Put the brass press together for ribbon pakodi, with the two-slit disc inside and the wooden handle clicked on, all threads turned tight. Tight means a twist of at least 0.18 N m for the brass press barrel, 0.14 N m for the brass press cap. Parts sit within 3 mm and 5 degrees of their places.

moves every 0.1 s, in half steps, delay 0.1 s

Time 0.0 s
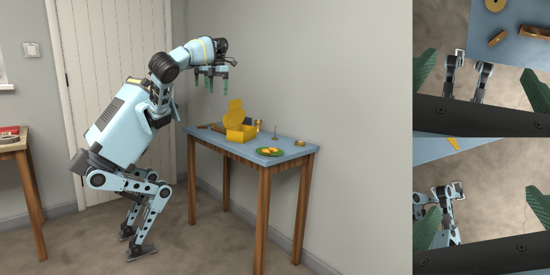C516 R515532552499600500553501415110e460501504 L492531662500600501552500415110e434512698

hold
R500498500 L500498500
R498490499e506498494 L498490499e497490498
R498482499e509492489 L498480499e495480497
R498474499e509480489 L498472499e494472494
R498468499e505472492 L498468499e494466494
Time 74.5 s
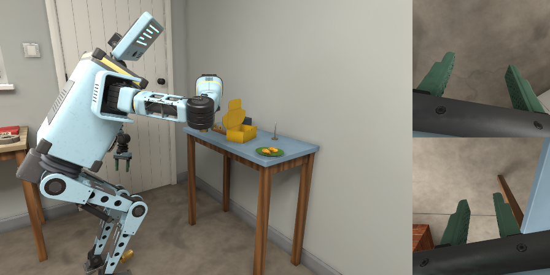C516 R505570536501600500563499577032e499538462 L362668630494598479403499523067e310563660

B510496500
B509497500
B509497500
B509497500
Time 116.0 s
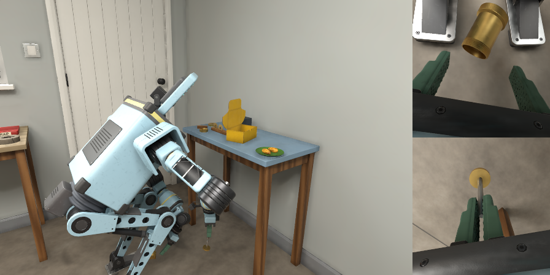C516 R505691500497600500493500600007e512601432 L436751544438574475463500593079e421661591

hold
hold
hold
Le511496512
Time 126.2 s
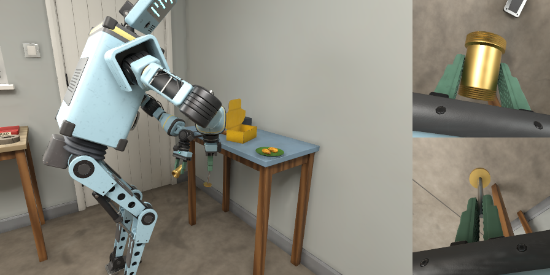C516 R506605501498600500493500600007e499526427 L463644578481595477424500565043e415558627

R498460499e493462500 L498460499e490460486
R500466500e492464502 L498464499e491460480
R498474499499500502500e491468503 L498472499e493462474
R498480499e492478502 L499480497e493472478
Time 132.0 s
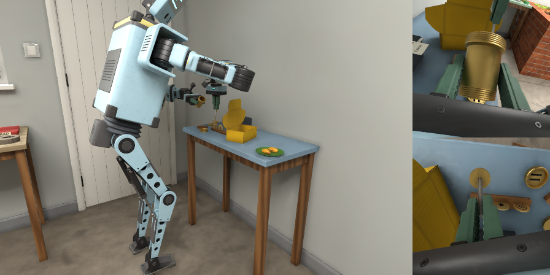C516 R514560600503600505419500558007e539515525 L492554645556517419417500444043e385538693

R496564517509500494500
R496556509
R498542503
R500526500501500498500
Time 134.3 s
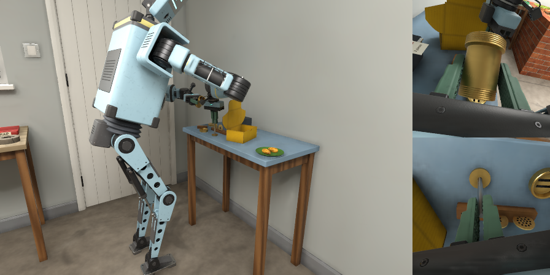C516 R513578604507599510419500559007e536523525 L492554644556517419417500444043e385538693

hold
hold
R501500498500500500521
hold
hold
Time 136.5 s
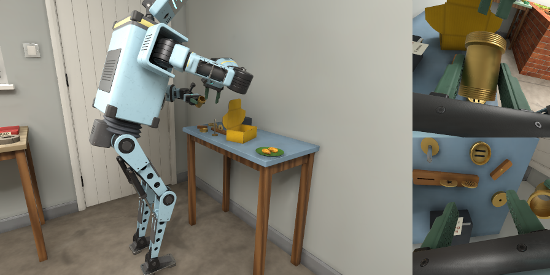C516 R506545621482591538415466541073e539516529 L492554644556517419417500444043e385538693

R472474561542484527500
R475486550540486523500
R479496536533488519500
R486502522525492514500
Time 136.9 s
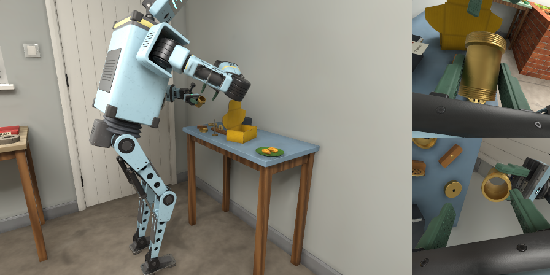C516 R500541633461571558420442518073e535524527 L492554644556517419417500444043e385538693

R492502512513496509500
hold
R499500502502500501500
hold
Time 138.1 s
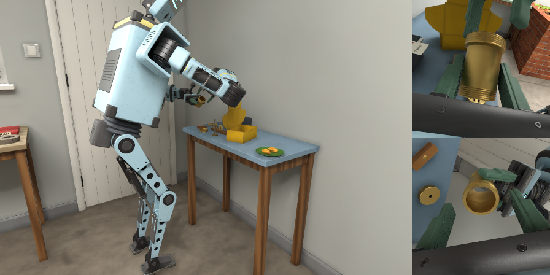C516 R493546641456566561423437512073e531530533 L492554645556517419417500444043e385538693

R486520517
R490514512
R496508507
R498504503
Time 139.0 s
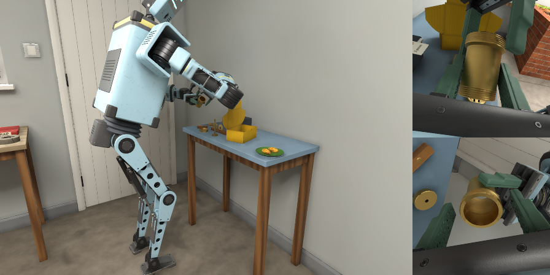C516 R491550644456566561423438512063e530532536 L492554645556517419417500444043e385538693

R498500499500500500460
R498498499500500500490
R500498500500500500490
R500500500500500500490
hold
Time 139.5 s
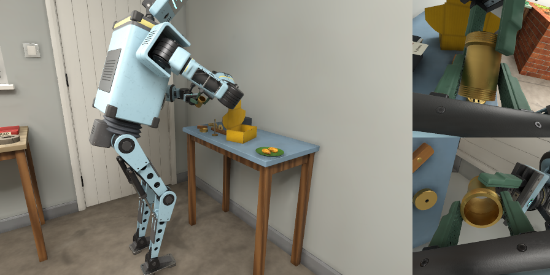C516 R491550644456566561423438512050e530532536 L492554644556517419417500444043e385538693

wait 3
L500500500500500500527
L500498500
hold
L497500501
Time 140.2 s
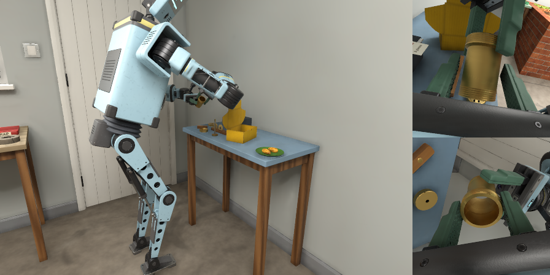C516 R491550644456566561423438512050e530532536 L492554644555517419417500444068e385538693

L492498509
L484496521
L469492540
L456490557
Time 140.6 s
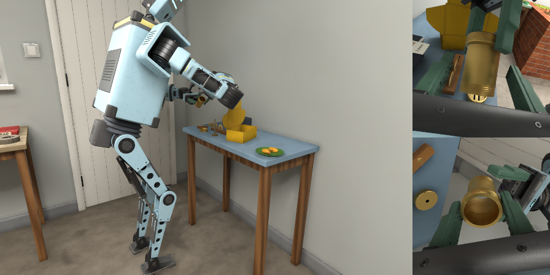C516 R491550644456566561423438512050e530532536 L490553648555517419417500444070e381537694

L447488571e452468514
L440490578502500501500e451460516
R503498495498498496500 L435494582512500508500e451446521
R507500490495494490500 L433500581522500517500e453432524
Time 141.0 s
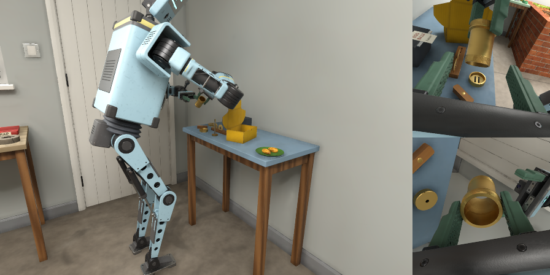C516 R491550644457566561422438512050e530531536 L478551664556520419418500443070e370527698

R511506479491488480500 L433502581531500522500e458424525
R515512469487484472500 L433504581536500526500
R515518462483480467500 L439506575536502526500
R515522459480476465500 L446508568532500523500
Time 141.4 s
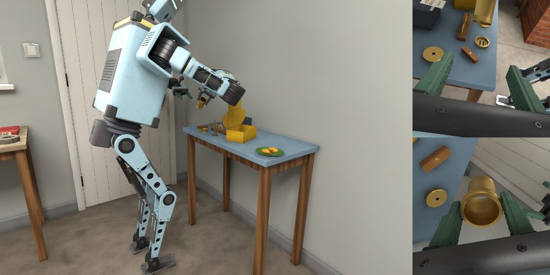C516 R493552638464578551412453509050e533526537 L463551682550548428418500443070e362512702

R512528460479476467500 L461506549524500518500
R509532461479474467500 L478504531514500511500
R508536462476472468500 L491502513508500505500
R506538466475472469500 L498500503503500502500
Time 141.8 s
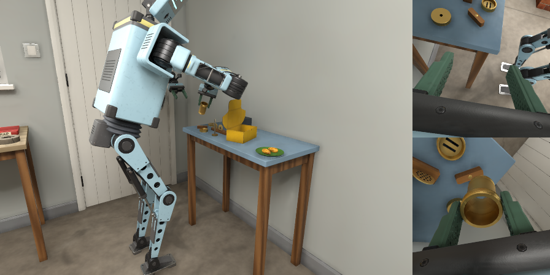C516 R496559629478593530402478496050e535520542 L456553692544564437418500443070e359506703

R505542470475472472500 L500500500
R503542473473472475500
R503538478474476478500
R501536484480480482500
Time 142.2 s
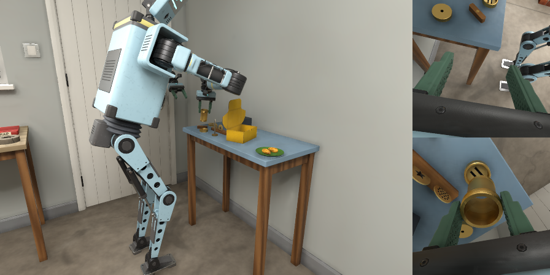C516 R497569623494600507403496478050e534518550 L456553692543565437418500443070e360507703

R501528491489488491500
R501520496
R501510498
hold
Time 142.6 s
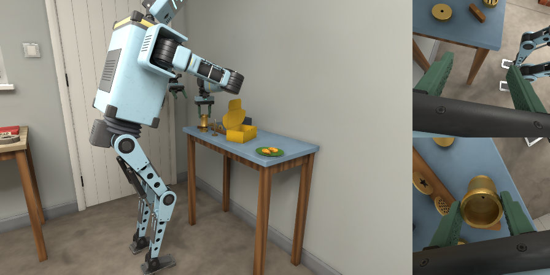C516 R497575621500600500404500471050e533519552 L456552692543564437418500443070e360507703

hold
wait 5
R499498504500498500500
R498500511500496500500
R494504520500494500500
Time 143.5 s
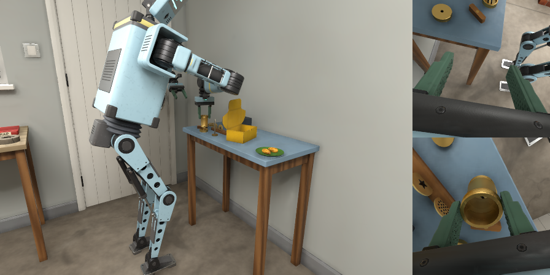C516 R497575622500600500405500470050e532518553 L456552692543564437418500443070e360507703

R494510524498492499500
R496512521498492499500
R498512513
R499510504
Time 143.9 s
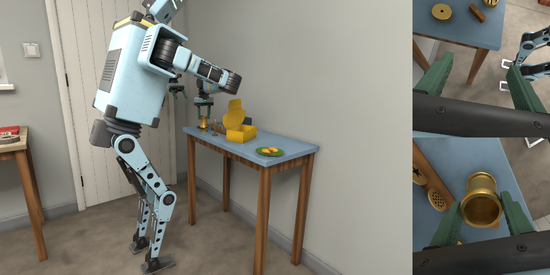C516 R496577626500600499406500465050e530519557 L456553692543564437418500443070e360507703

R500508500
hold
hold
hold
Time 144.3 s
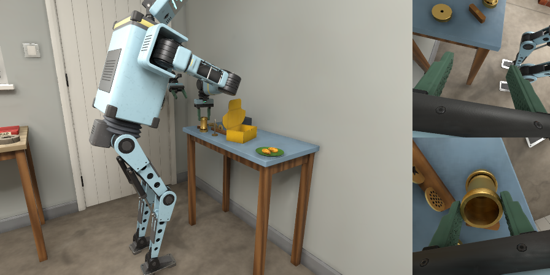C516 R496579627500600499406500465050e530520557 L456552692543564437418500443070e360507703

hold
R498500499
R498502499
R500504500
R500506500
R500508500502500501500
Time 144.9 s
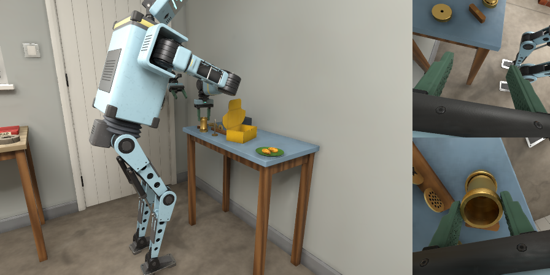C516 R496580626500600499406500465050e530520557 L456552692543564437418500443070e360507703

R500510500
R500510500
R500508500
R500500500
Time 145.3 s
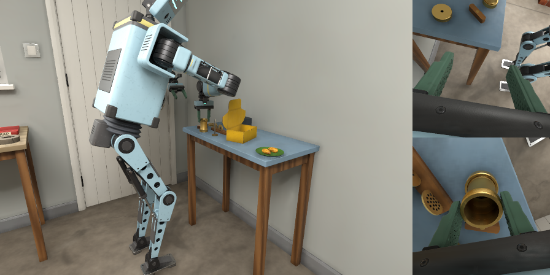C516 R496581626500600500406500465050e529521557 L456552692543564437418500443070e360507703

hold
hold
hold
hold
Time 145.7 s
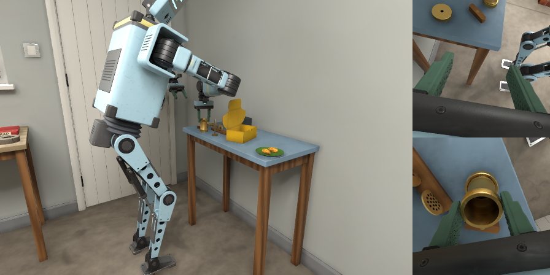C516 R496581626500600500406500465050e529521556 L456553692543564437418500443070e360507703

hold
R500504500500524500500
R500506500500552500500
R501508498498580499500
R501508498497602501500
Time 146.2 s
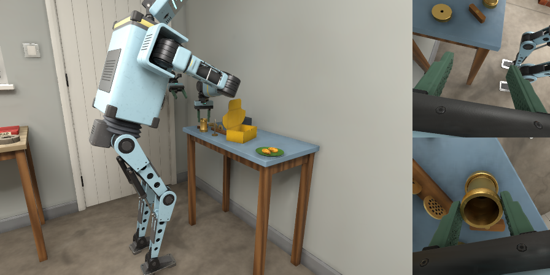C516 R496581627500600501400500491050e528524556 L456552692544564437418500443070e360507703

R501508498497614501500
R499508497498616499500
R501508496498614499500
R501508496499614502500
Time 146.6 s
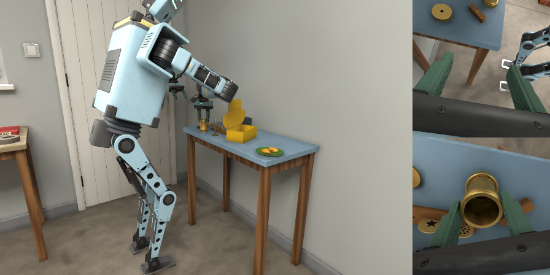C516 R496581627500600500427500569050e525531554 L456553692543564437418500443070e360507703

R501508496497616501500
R501510496497616501500
R498510496498616499500
R498510496498616499500
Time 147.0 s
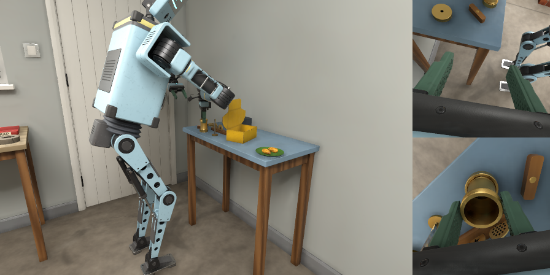C516 R496581627500600501506499600050e519538553 L456553692543564437418500443070e360507703

R498510496497614501500
R497510498497614501500
R495510497497616501500
R495510497497616501500
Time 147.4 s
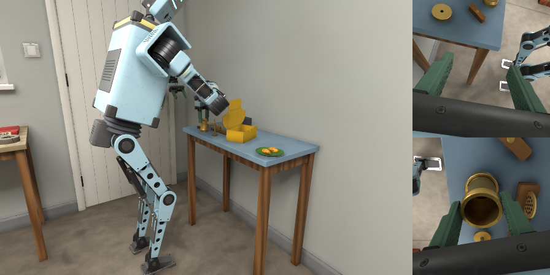C516 R496581627500600501580499560050e512546553 L456553692543564437418500443070e360507703

R497512498497614501500
R497512498498616499500
R497512498498616499500
R497512498497614501500e456526502
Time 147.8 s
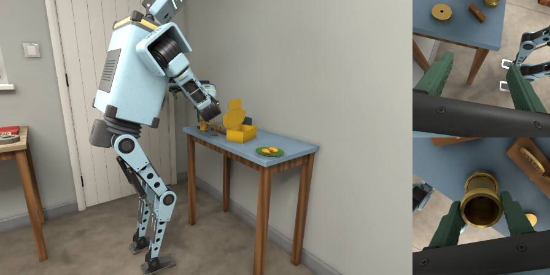C516 R496581627501600501599500487050e504551553 L456552692543564437418500443070e360507703

R496512499498614499500e477514499
R497512501498616499500e492506497
R497512501498616499500e497504498
R497512501498616499500e498504496
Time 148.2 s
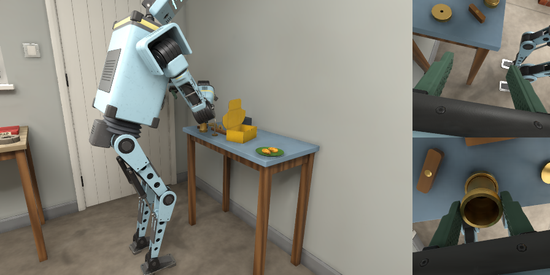C516 R496581627500600500544500410050e499554554 L456552692543564437418500443070e360507703

R497512501498614499500e498502496
R500512500498614499500e498502496
R500512500499616497500e498504496
R500512500499612497500e498504496
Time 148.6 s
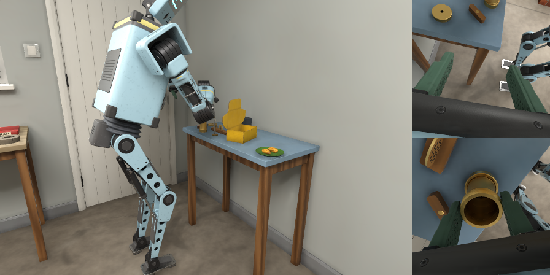C516 R496581627500600500460500408050e499555554 L456552692544564437418500443070e360507703

R500512500498590499500e498502496
R500512500500566500500e498502496
R499512502500536500500e499502497
hold
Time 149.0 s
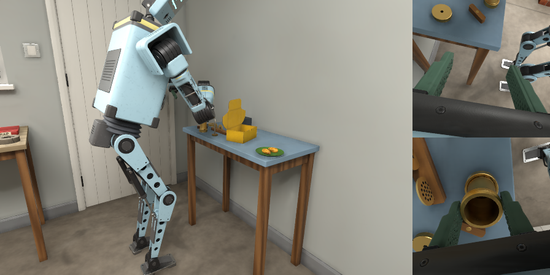C516 R496581626500600501417500445050e499555554 L456552692544564437418500443070e360507703

hold
R502500501
hold
hold
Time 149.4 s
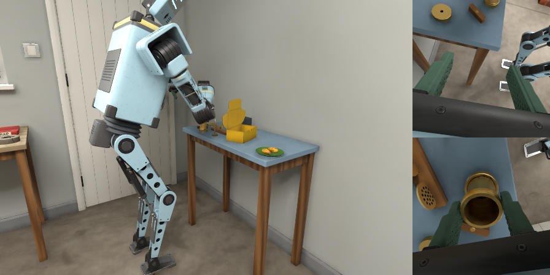C516 R496581627500600501414500449050e499555554 L456553692543564437418500443070e360507703

hold
hold
R500502500500500500511
hold
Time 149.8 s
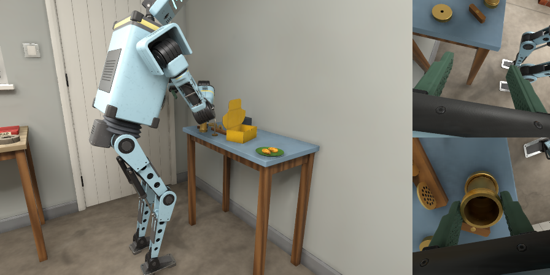C516 R496581627500600501414500449051e499555554 L456552692544564437418500443070e360507703

hold
hold
R500502500500494500500
R500506500500472500500e518490498
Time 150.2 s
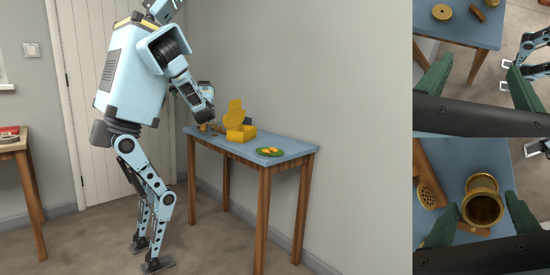C516 R496581627500600501415500447061e499555554 L456552692544564437418500443070e360507703

R499510502500444500500e535480497
R501506503500414500500e575450499
R501502503501394503500e597424501
R503500499499388504500e576432504
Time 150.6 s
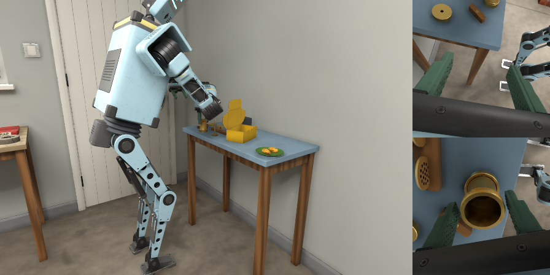C516 R496583627500600500461500408061e513544553 L456552692544564437418500443070e360507703

R501502498501386503500
R500500500501386503500
R499498502501386503500e528462509
R500500500501384503500
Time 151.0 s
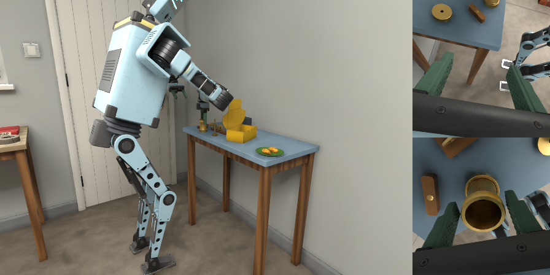C516 R496583627500600500546500411061e522535554 L456552692544564437418500443070e360507703

R502500501501386503500
R500498500501386503500
R499498502502384501500
R499500502502384501500e518464509
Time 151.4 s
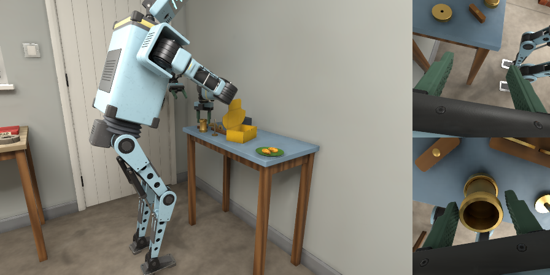C516 R496583627500600500598500479061e526529555 L456552692543564437418500443070e360507703

R500500500500386500500
R502498501500386500500
R499500502501386503500
R499500502501384503500
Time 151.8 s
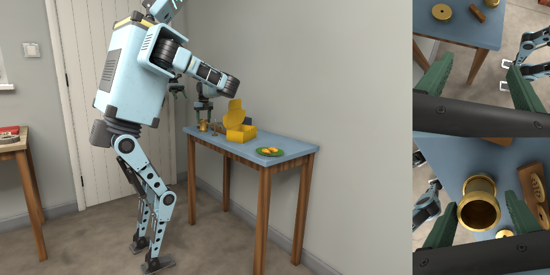C516 R496583627500600500579500561061e529522557 L456552692543564437418500443070e360507703

R500500500500384500500
R502498501500386500500e510468511
R500498500501384503500
R500500500501384503500
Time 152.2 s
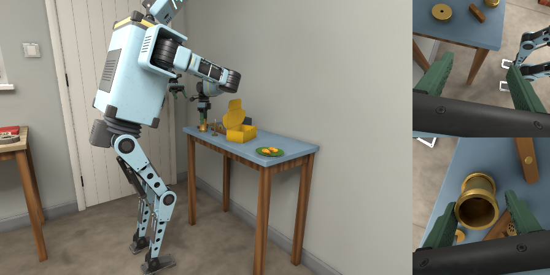C516 R496583627500600499502501600061e531515559 L456553692543564437418500443070e360507703

R500500500502386501500
R499498502502386501500
R499500502500386500500e502472511
R500500500500384500500
